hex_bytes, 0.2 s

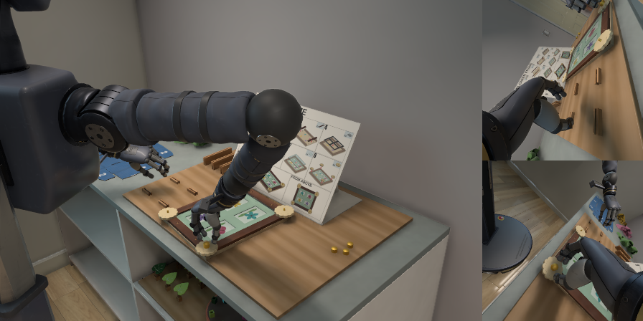R -117 677 931, 0 100 0, -78 0 62, 26, tips 15 26 125, 24 67 125, 6 67 125, -10 40 65, -22 39 60. L -309 672 1285, 50 82 28, -84 38 39, 48, tips 15 -15 124, 23 -78 125, 6 -79 125, -10 -40 66, -21 -39 60. Base. Camera 748, -2 44 90, 100 5 0

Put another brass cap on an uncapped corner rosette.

6CE6E57708027FC876BA38008008008008008008008008008008008008008008008008008008008008007DA800800800800800800800800800800800800800800800800800800
